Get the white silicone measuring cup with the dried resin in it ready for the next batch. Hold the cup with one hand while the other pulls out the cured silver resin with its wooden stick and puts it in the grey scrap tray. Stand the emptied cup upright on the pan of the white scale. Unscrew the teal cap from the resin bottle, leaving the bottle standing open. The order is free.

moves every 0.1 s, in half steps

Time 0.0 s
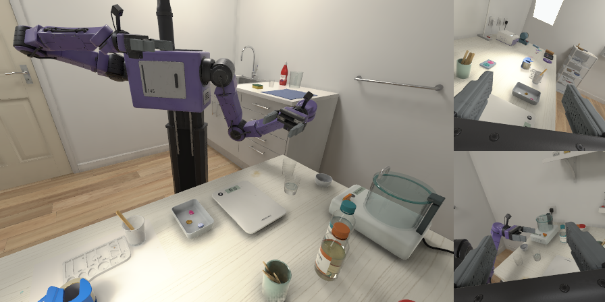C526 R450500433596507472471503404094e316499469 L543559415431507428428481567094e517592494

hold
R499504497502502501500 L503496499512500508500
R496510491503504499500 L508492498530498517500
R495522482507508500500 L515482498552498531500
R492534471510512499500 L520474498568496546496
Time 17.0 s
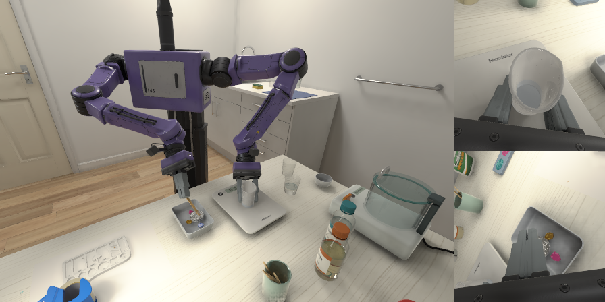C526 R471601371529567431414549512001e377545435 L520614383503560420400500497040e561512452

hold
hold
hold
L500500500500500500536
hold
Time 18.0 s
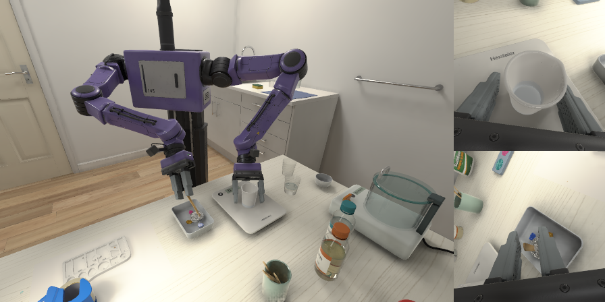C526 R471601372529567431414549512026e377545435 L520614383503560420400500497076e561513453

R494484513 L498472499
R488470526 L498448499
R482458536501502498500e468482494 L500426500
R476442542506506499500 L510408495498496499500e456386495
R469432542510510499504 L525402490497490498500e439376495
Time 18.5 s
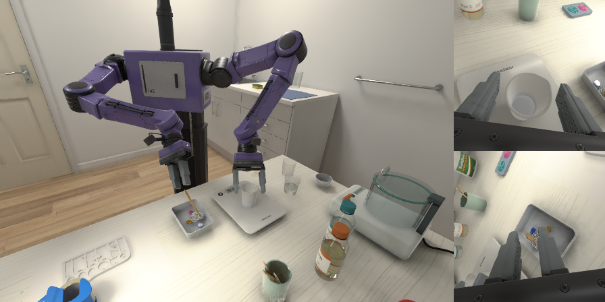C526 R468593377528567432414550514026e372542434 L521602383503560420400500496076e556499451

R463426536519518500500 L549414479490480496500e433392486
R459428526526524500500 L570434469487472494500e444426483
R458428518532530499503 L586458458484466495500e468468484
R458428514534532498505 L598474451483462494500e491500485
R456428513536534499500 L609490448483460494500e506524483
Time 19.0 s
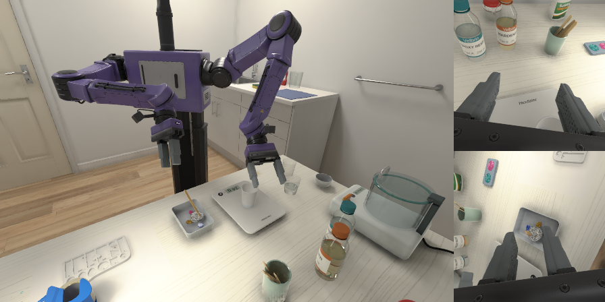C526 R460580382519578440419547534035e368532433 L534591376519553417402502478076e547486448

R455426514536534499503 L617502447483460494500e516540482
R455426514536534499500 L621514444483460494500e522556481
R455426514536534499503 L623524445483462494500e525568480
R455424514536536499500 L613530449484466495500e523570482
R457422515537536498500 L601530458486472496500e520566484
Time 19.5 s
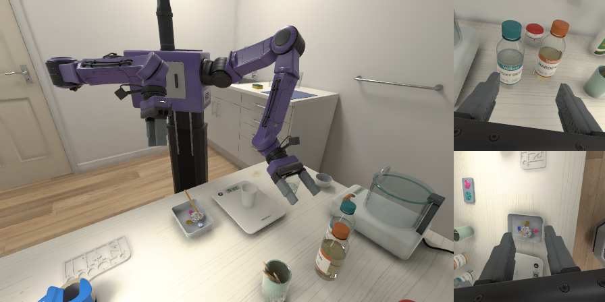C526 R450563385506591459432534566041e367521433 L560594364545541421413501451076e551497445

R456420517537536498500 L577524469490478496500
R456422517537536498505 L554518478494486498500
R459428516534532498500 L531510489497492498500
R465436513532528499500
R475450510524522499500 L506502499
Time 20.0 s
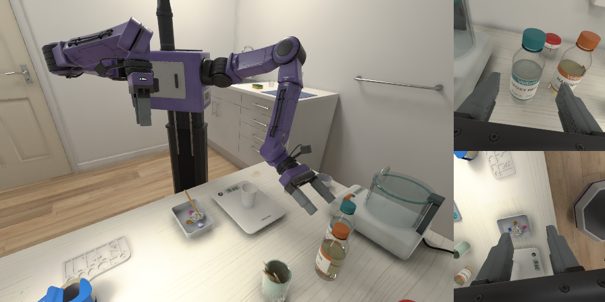C526 R442549388501598481450517585046e367512433 L569597360552537423417500444076e553504443

R483464508517516499500
R490480505
hold
hold
hold
hold
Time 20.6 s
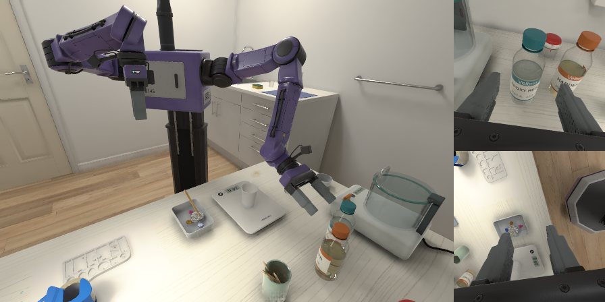C526 R440545389501599487455512588046e367509434 L569597360552537423417500444076e553504443

L505506492
L514514483
L526526467
L537534453
L544538443502500501500
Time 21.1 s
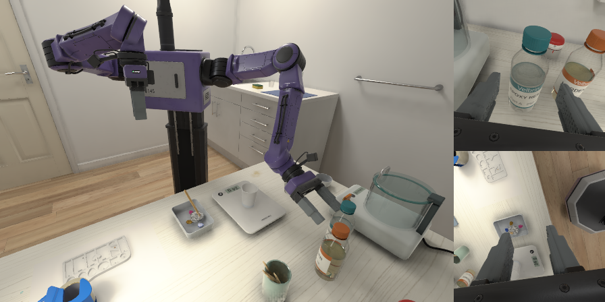C526 R440545389501599487455512588046e367509434 L574602354552537423417500444076e553509441

L543538440502500501497
L536530447
L527522458
L518514471
L512508481
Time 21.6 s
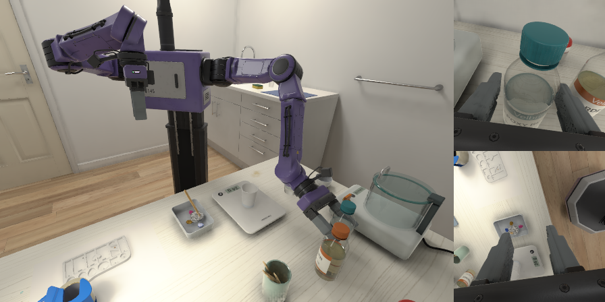C526 R440545389501599487455512588046e367509434 L580607345552538424417500444073e550517435

hold
hold
hold
L500500500500500500493
hold
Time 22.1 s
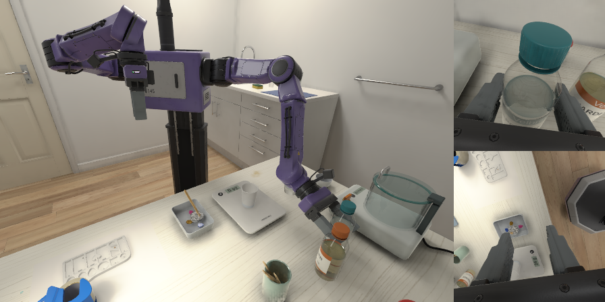C526 R440545389501599487455512588046e367509434 L581607344552538424417500444066e549518434

L500500500500500500460
L500498500500500500460
L500500500500500500490
L500500500500500500490
L500500500500500500490
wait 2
R501500498502504501500 L499492502
R501500498502508501500 L496482502
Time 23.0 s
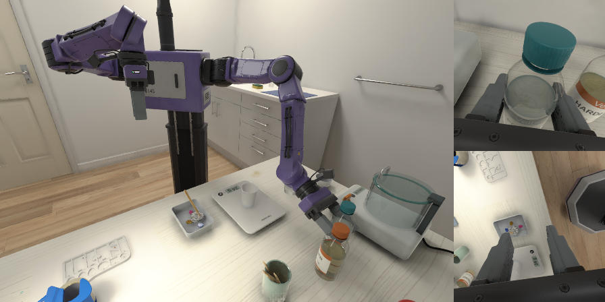C526 R440545389501599487455512588046e367509434 L581607344552538424417500444057e549518434

R503500495504518500500 L488464507
R503500495506526499500 L476448515e512458522
R504500493507534497500 L457434527
R505500492508540498500 L437426536
R506500490509544496500 L419426541
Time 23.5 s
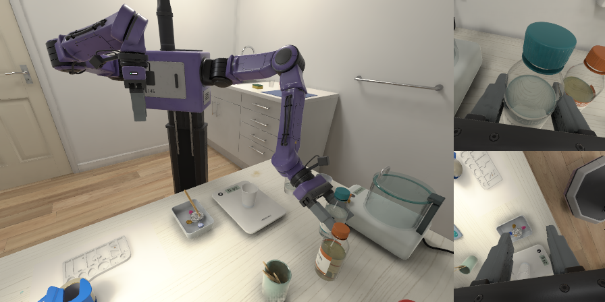C526 R441545387499600491472508596046e371509434 L575598347552538424417500444057e552509439

R508500488509544496500 L408426543e492428521
R508500488509544496500 L397430543498504499500e481428514
R508500488508544498500 L387434539498508499500e476432508
R508502488507546497500 L375446529498518499500e475444505
R508500488506548499500 L365454518500526500500e476454501
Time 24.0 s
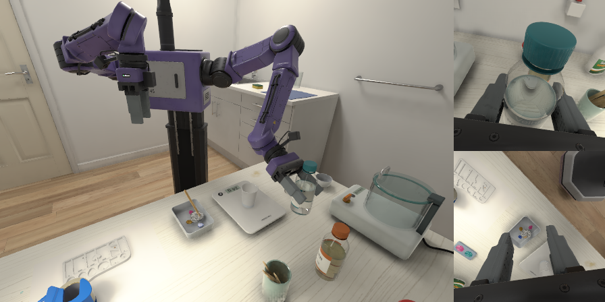C526 R443546385499600498504502600046e377509434 L554584356549538421415500447057e549495443

R509502487504548498500 L355466507500536500500e477466495
R509500487503546499500 L348472500500542500500e478476490
R509502487500546500500 L343476497500546500500e479480489
R509500487500546500500 L341478496500548500500e478488486
R509500487500546500500 L342478499500550500500e477490483
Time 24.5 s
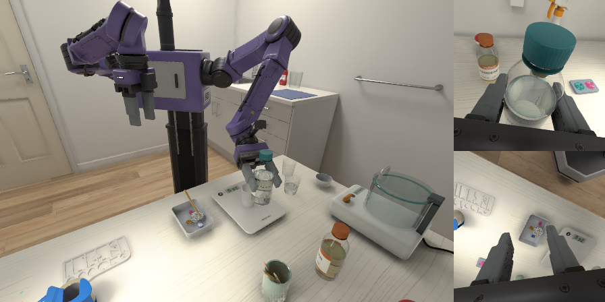C526 R445546382499600500537500593046e382510434 L524578356525538411404500473057e544490441

R507500485498544499500 L342480501500550500500e477492480
R508500488498542499500 L343484509500550500500e473492478
R505500489498538499500 L342488518500548500500
R504500490500530500500 L342492528500548500500
R503500495500520500500 L344496536499546502500
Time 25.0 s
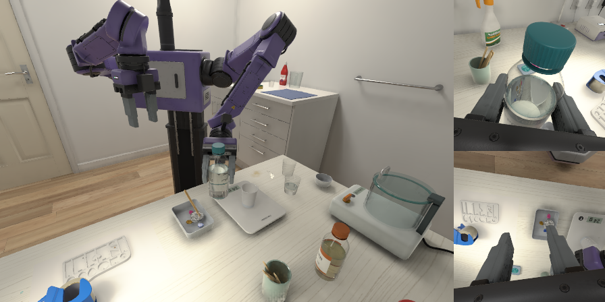C526 R446546379500600500562500579046e386511434 L492575358495538408400500505057e539488437

L348498541499546502500e464504467
L354500542500544500500e460502465
L353500544500546500500e452502464
L352500546500546500500
L358500544500544500500
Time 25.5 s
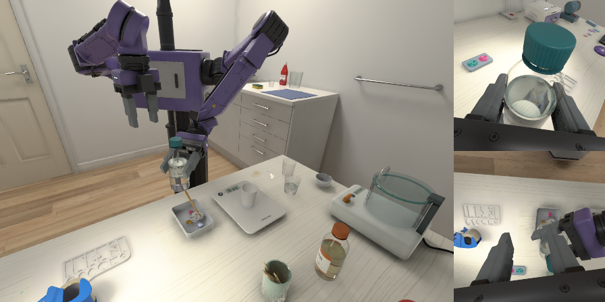C526 R447546379500600500565500576046e387511434 L463575366467537413407500536057e531489430

L372500541500540500500
L400500534502532501500
L429500526502522501500
L459500516
L479500508
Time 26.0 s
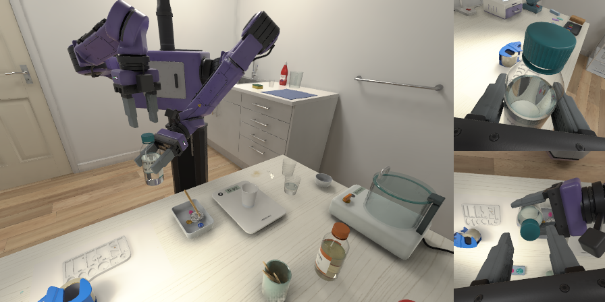C526 R446546379500600500565500576046e387511434 L444575373450538422416500554057e524490425

R500500500
L497498501
hold
hold
R499506502
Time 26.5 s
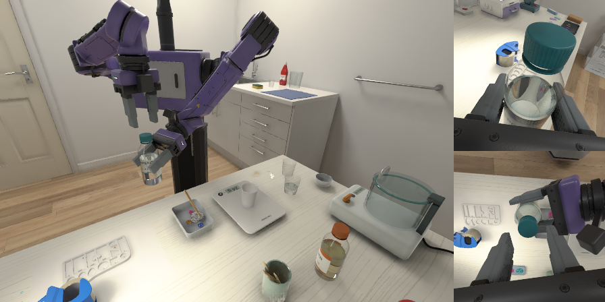C526 R447546379500600500565500576046e387511434 L443575373450538422416500554057e523490425

R499516502500500500497
R497530501
R498542499
R498544499
R498538499
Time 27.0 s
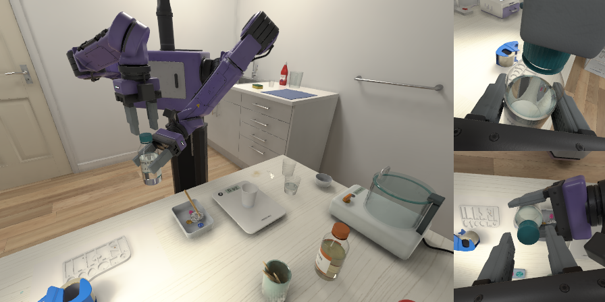C526 R446552379500600500565500576043e385515433 L443575373450538422416500554057e523490425

R499528502
R499520502
hold
hold
hold
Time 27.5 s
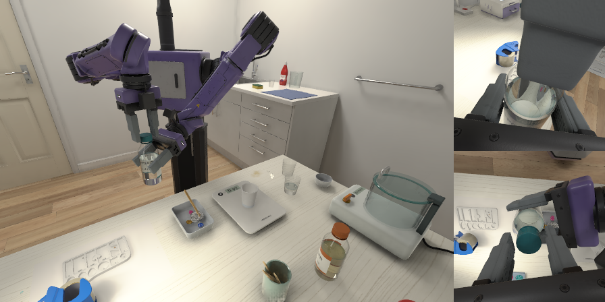C526 R446556379500600500565500576043e384517433 L443575373450538422416500554057e523490425

R500500500500500500497
hold
R500500500500500500460
hold
hold
hold
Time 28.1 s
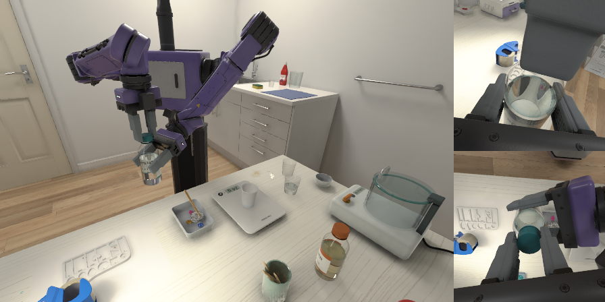C526 R446556379500600500565500576030e384517433 L443575373449538423416500555057e523490425

hold
hold
R501498503500474500500
R501498503500444500500
R501498503500408500500
R501498503500384500500
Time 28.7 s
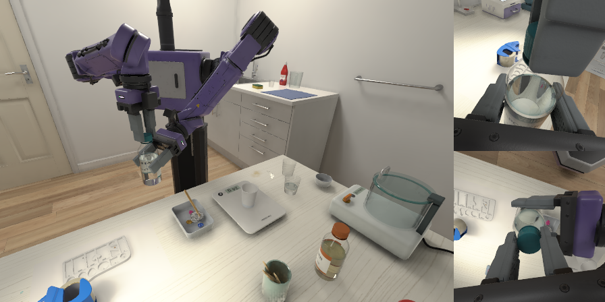C526 R446556378499600500538501593030e384516433 L443575373450538422416500554056e523490425

R501498503501370498500
R501498503503364499500
R502498504503362499500 L498498499500502500500
R502498504503362499500
R502498504503364499500
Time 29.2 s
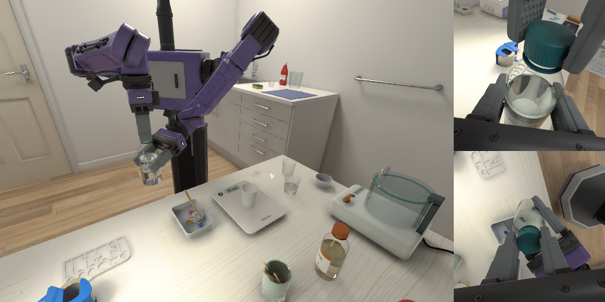C526 R446556378499600499447500585030e384513433 L443575373449538422416500555056e524490425

R502498504503364499500
R502498504503364499500
R501498503503362499500
R501498503503362499500
R500498504503364499500
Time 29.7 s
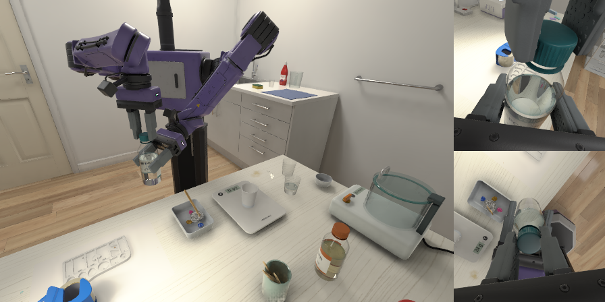C526 R446556378499600499400499505030e384510434 L443575373449538423416500555056e523490425

R501498506503364499500
R501498506503364499500
R501498503503364499500
R501498503504362498500
R501498503504364498500
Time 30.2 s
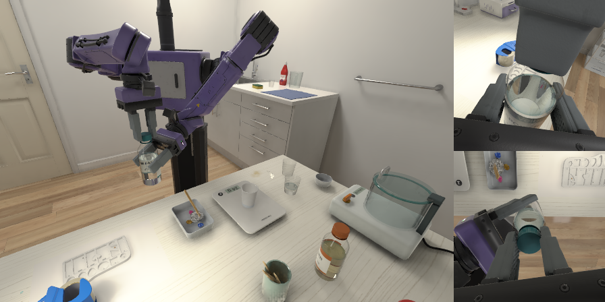C526 R446556378499600499438498421030e384507435 L443575373449538423416500555056e523490425

R500498504504364498500
R500498504503364499500
R500498504503362499500
R500498504503362499500
R501498503504364500500
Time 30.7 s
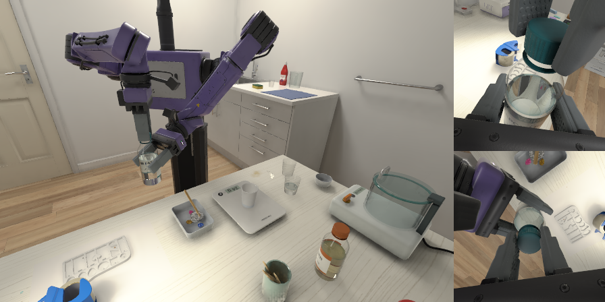C526 R446556378500600498529498404030e384505435 L442575373449538423416500555056e523490425

R500498504504364500500
R500500504504366500500
R500500504503378502500
R500498504502398501500
R499492502502432501500
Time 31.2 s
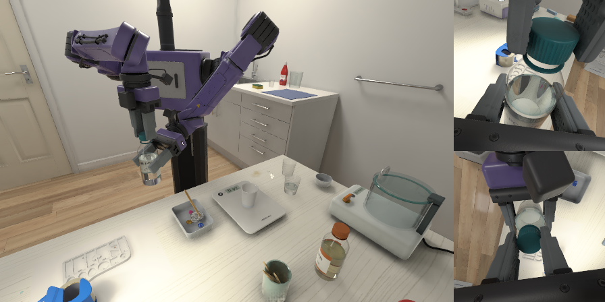C526 R446555379500600500589500454030e384504435 L443575373449538423416500555056e524490425

R499488502
hold
hold
hold
R500498500
hold
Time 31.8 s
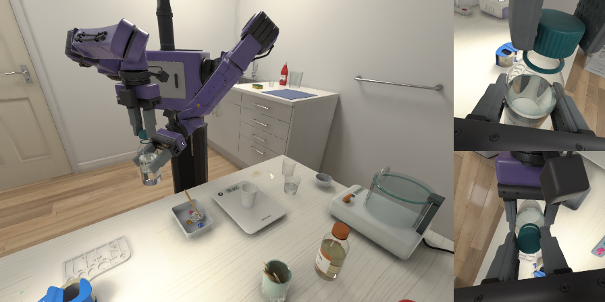C526 R446554379500600500595500468030e384503436 L443575373449538423416500555056e524490425

hold
R500496500
R499492502
R499482502
R499472502
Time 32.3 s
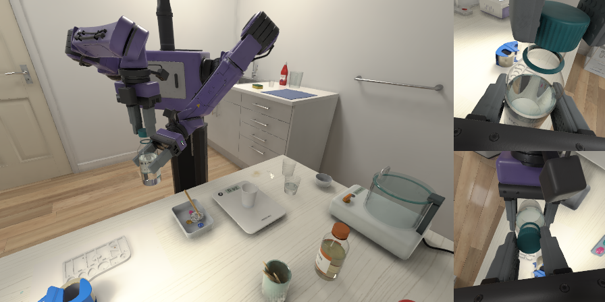C526 R446553379500600500595500468030e385502436 L443575373449538423416500555056e524490425

R497464501 L507500500500498500500
R493462500 L517498496500496500500e502496504
R488470500 L541498488500488500500e512494510
R481478500 L568498479500480500500e523496517
R477488499 L600500469500470500500e539496525
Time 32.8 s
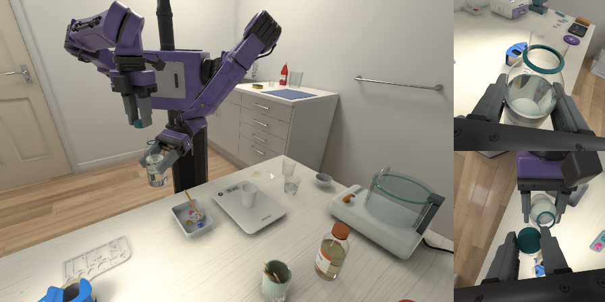C526 R444546378500600500595500468030e384499437 L450575371455538419413500549056e526489426

R475498498 L625500464500462500500e544498531
R478514498 L641498457498456499500e549498534
R481532497 L648498457498454499500e548498536
R483552496 L651498457500454500500e543496537
R488570497 L653500458500454500500
